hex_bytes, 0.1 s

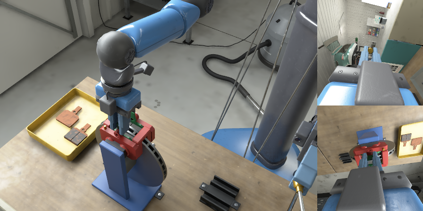R -96 657 527, -5 100 -7, -82 0 57, 18. L 233 499 283, -60 0 -80, 0 100 0, 14. Base. Camera 1727, 0 74 67, 100 0 0

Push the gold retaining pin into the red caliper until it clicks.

80080080080080080099E800800800800800800FF6800800800
